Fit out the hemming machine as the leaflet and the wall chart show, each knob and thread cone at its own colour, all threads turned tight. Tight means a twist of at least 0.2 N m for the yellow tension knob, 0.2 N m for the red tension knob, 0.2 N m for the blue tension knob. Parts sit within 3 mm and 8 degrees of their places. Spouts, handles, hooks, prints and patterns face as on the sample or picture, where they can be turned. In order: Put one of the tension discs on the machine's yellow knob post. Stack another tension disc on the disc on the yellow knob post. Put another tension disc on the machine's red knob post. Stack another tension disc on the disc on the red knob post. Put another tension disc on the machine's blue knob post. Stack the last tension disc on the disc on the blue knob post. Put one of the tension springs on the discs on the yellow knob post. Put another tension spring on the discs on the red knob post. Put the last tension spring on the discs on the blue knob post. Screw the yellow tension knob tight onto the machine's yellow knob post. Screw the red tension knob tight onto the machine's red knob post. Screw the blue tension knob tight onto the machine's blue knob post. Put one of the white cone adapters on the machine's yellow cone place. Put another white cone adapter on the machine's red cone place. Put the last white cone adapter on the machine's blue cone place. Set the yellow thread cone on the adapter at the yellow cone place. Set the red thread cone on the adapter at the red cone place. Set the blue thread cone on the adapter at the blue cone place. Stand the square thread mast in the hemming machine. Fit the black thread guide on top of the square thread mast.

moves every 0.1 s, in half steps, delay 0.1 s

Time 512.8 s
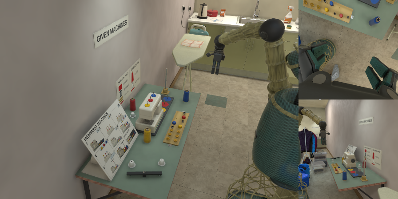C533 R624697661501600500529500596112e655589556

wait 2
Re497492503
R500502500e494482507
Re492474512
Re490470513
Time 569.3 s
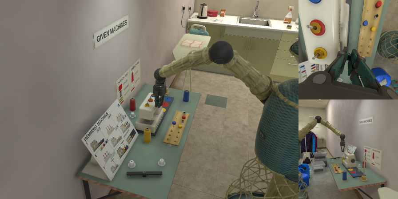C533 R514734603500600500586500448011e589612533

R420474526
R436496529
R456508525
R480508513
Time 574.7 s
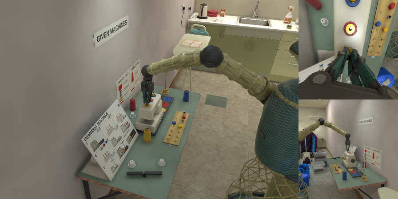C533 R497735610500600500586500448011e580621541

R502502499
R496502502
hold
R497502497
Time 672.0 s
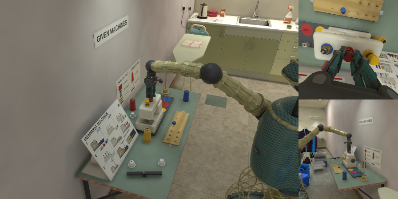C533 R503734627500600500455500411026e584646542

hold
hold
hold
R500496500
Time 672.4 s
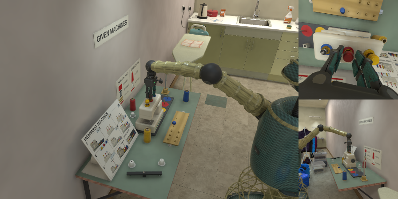C533 R503734627500600500453500412038e584646541

R499480498
R501460497500496500500
R512446493500476500500
R523448488500456500500
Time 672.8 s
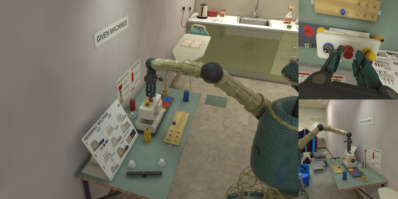C533 R504727627500600500459500409038e586642542

R539468485502444499500
R552488484502440499500
R555510487500440500500e541460493
R553524492500440500500
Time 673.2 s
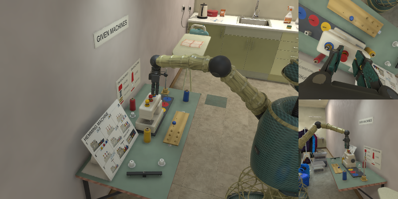C533 R514723623500600500501500400038e596632540

R550536496500440500500
R548540499499440498500
R544542501500440500500
R538546501502440499500
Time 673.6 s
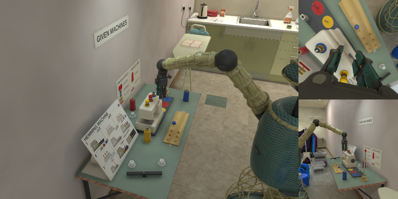C533 R524732623499600500545500411038e602625545

R538548501502440499500
R536548502500440500500
R535550505500440500500
R532552504500440500500
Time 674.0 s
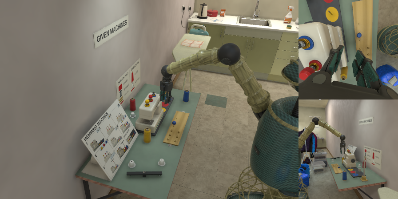C533 R532743624500600500580500440038e607620554

R529554503500440500500
R529552503500440500500
R530552504502440499500
R528554503502440499500
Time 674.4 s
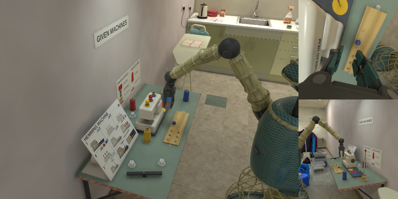C533 R539755625500600500598500482038e609617567

R525554502500440500500
R525556502500440500500
R526556504500440500500
R523556503500440500500
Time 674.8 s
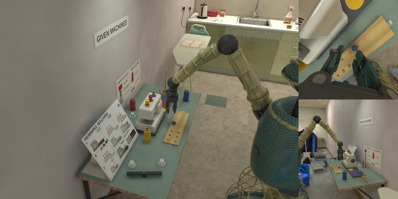C533 R544768625500600500596500528038e610618582

R522556501500442500500
R523556503500442500500
R522554501500442500500
R520552502500446500500
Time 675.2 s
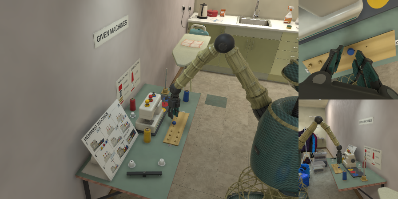C533 R549780626500600500575500566038e610622596

R515542500501456502500
R509528501501470502500
R506512499500486500500
R504502498500496500500
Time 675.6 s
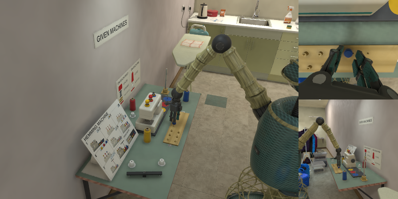C533 R551787626500600500557500582038e609625603

hold
hold
R500516500
R500532500
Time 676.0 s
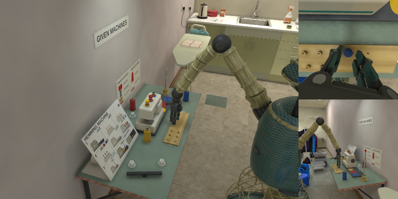C533 R551788626500600500557500582038e608626603

R500530500
R500514500
hold
R501498497
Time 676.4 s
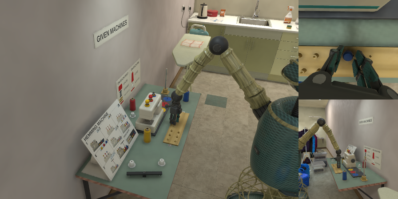C533 R551792626500600500557500582038e606628605

R499500498502500499463
hold
R500498500500500500500
hold
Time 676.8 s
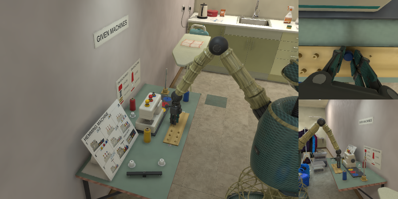C533 R551792626500600500557500582026e605628604

hold
R502488499
R502474499
R502458499
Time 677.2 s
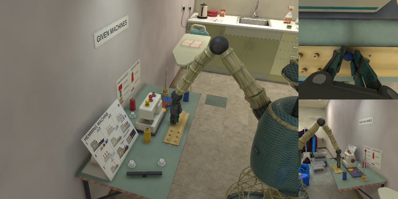C533 R551790626500600500557500582026e607626603

R501450497
R499458498
R500470500
R500484500
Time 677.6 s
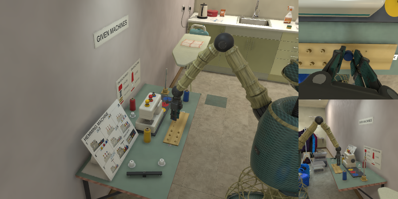C533 R551781626500600500557500582026e612621601

hold
hold
R500500500
hold
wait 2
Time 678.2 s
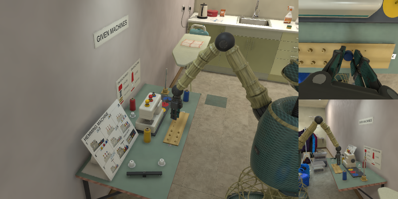C533 R551780626500600500557500582026e613621601

R500500500
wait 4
Re495498504
R500500500e490494507
R500502500e485492506
Re482490508
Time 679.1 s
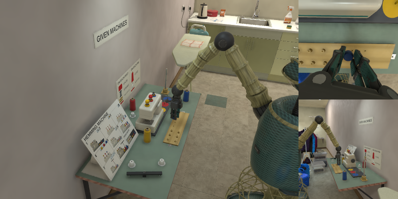C533 R551781626500600500557500582026e611620602

Re480488509
Re478486509
Re476486510
R499500498e474486511
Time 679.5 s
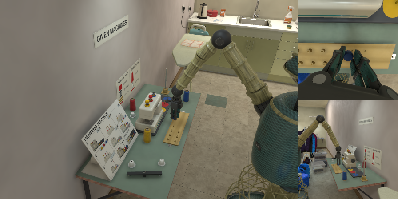C533 R551781626500600500557500582026e606617604

Re473486509
Re475486508
Re478486509
Re480488509
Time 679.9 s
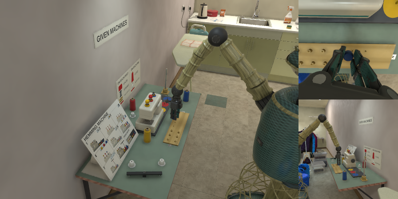C533 R551781626500600500557500582026e601614606

R500498500e483490507
Re485492506
Re489492505
R499496498
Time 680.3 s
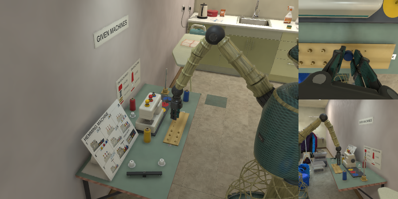C533 R551781626500600500557500582026e597612607

hold
hold
R502498499
hold
hold
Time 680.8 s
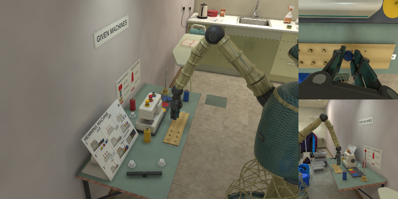C533 R551781626500600500557500582026e597612607

hold
B505500492
B513500476
R499500503 B521499458
R500502504 B528499445
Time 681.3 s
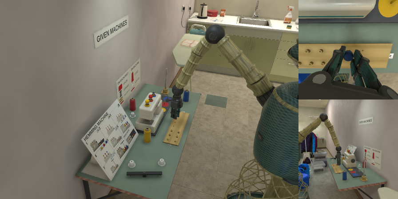C533 R553780633500600501560500580026e599612614

B532498440
R500500500 B532498439
B529498445
B523499458
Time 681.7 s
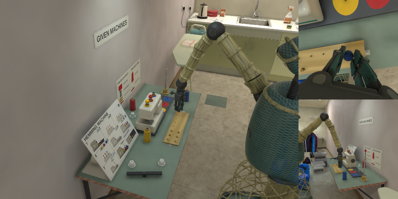C533 R565781660500600500574500567026e606612633

R501498497 B514500475
R499496494
R499494492
R498496496
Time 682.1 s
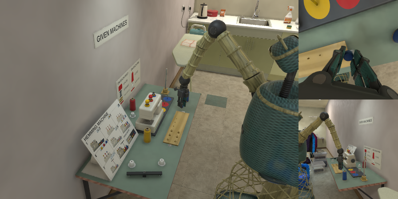C533 R569781668500600500578500563026e608612637

hold
hold
hold
hold
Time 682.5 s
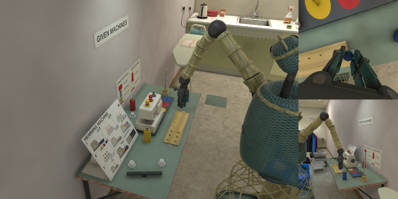C533 R569781668500600500578500563026e608612637

hold
hold
R495492498500488500500
R489482494500472500500
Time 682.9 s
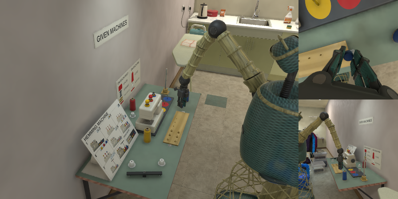C533 R569780668500600500577500563026e608612637

R481472491500456500500
R475466487500446500500
R472464486500440500500
R472464486502438499500
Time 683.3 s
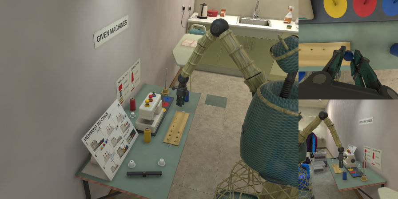C533 R564774666500600500551500586026e613609637

R472464486500438500500
R470464487500438500500
R470464487500438500500
R470464487500438500500
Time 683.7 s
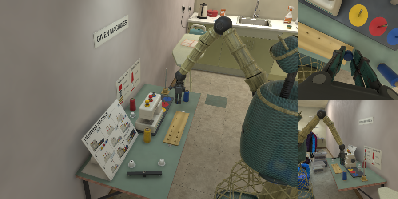C533 R558767663500600500506500600026e619606640

R470464485500438500500
R470464485500436500500
R470464487500436500500
R470466487500438500500
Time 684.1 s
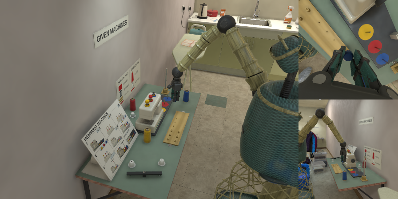C533 R551759660500600500459500591026e625606645

R471466484500438500500
R470464485500438500500
R470464487500438500500
R470464487500438500500e524518535
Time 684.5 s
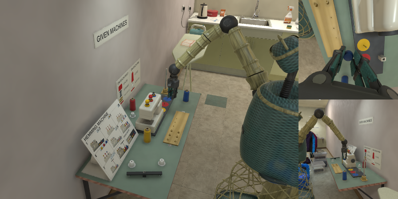C533 R545751657501600500422500562026e630608651

R470466487500438500500
R472466486500438500500
R470466485500438500500
R470464485500438500500
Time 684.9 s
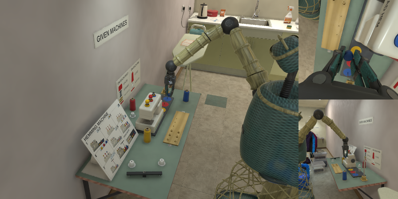C533 R538744655501600500402501519026e633612657

R470466485500436500500
R468466486499438503500
R468466486500438500500
R468468486500438500500
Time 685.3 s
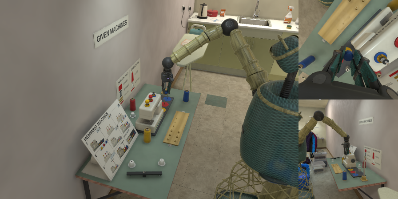C533 R531737652500600500404500473026e634617661

R465470484500436500500
R465470484500436500500e489526515
R463472485500438500500
R461478486501438502500
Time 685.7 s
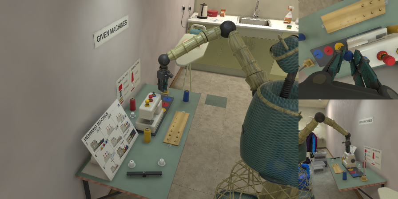C533 R524730649501600500428501431026e631622664

R460484482501438502500
R458488483500438500500
R457498486500438500500
R460506487500442500500
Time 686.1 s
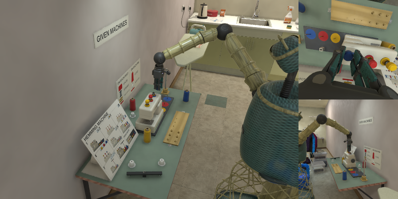C533 R515727646501600500467500406026e624627664

R469510489500454500500
R479508492501468502500
R491504495499482503500
hold
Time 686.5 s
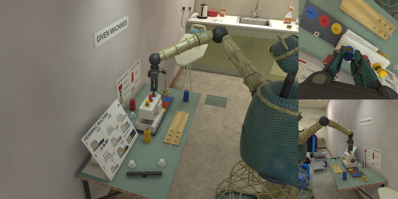C533 R509729644500600500497500400026e620630664

R500500500500500500500
hold
hold
R501502497
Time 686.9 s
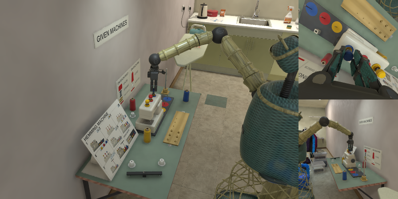C533 R508729644500600500498500400026e620630664

R502506499
R500510500
R499512498e498510505
R501512497
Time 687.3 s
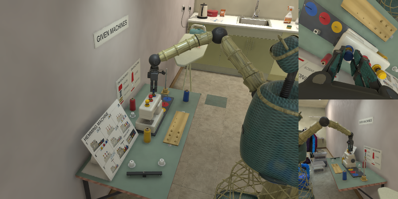C533 R508731644500600500498500400026e620631664

R501516497500508500500
R500516500500546500500
R499508498500588500500
R499508498500608500500
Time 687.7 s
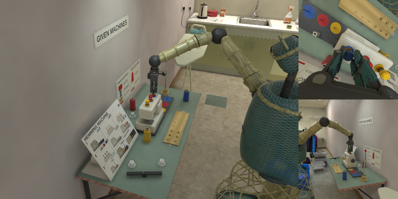C533 R509732644500600500475500403026e618628661

R499508498498610501500e490466465
R500508500498612501500e489468463
R500508500498612501500e486464458
R500508500500612500500e484464452
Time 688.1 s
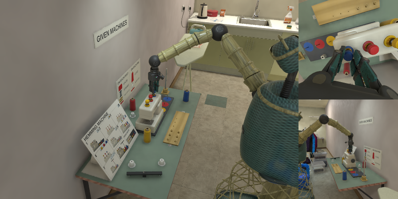C533 R509732644500600500412500453026e616620653

R500508500500612500500
R500508500500612500500
R500508500500612500500
R500508500500612500500
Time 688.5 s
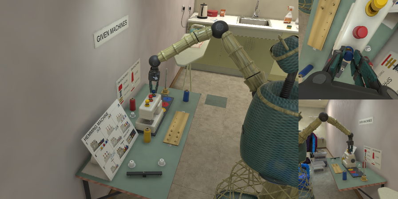C533 R509732644500600500406500533026e612612641

R500508500500612500500
R500508500499612498500
R500508500499612498500
R500508500499612498500
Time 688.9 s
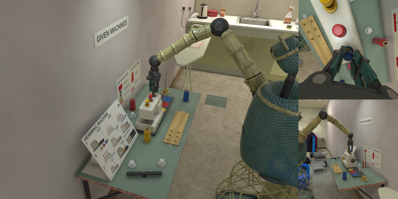C533 R509732644500600500461500592026e606606625

R500508500499612498500
R500508500499612498500
R500508500499612498500e467494429
R500508500500612500500
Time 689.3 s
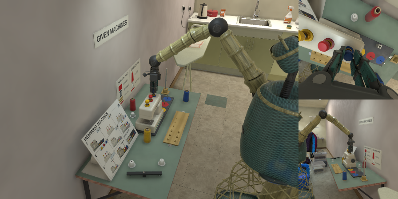C533 R509732644500600500541500591026e600603609

R500508500500612500500
R500508500500612500500
R500508500500612500500
R500508500500612500500
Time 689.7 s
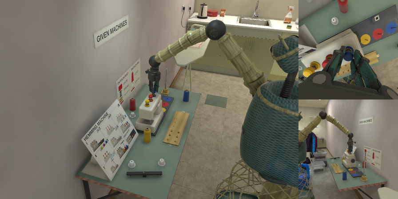C533 R509732644500600500595500531026e593604593

R500508500500612500500
R500508500500612500500
R500508500500610500500
R500508500500612500500
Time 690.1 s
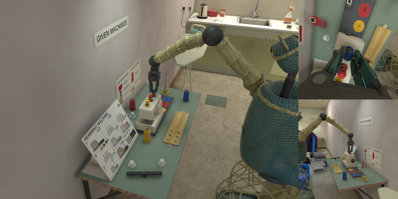C533 R509732644500600500587500450026e586609577

R500508500500612500500
R500508500499612498500
R498508501499612498500
R498508501497612499500
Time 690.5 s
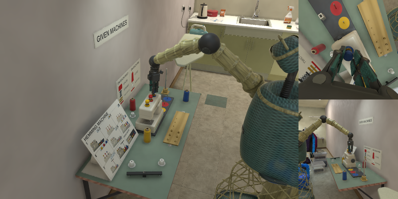C533 R509732644500600500522500402026e579616564

R498508501498610501500
R498506501498604501500e479534466
R498506501498598501500e490518482
R500506500500570500500
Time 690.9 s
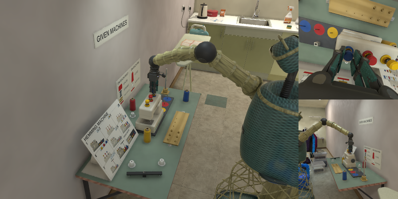C533 R509732644500600500446500416026e575623557

R500506500500532500500
hold
hold
R500504500500500500512
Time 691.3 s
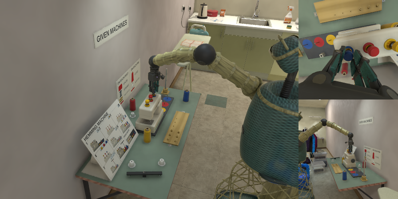C533 R509732644500600500428501430026e574624556

R499500498
hold
R499496498498492501500
R500498500500456500500
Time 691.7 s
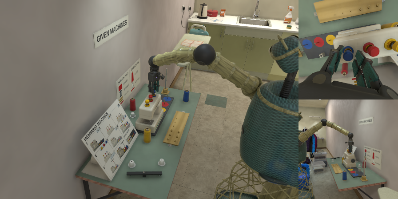C533 R509732644501600500429501430038e575624556

R500500500501416502500
R502500499501396502500
R502498499500392500500
R500498500500392500500
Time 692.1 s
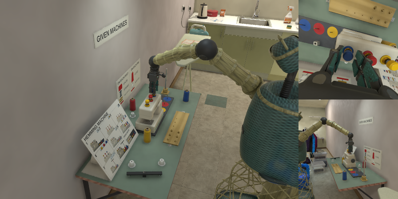C533 R509732644500600500483500401038e580616565

R498498501500392500500
R500500500500392500500
R502498499500392500500
R502500499500394500500
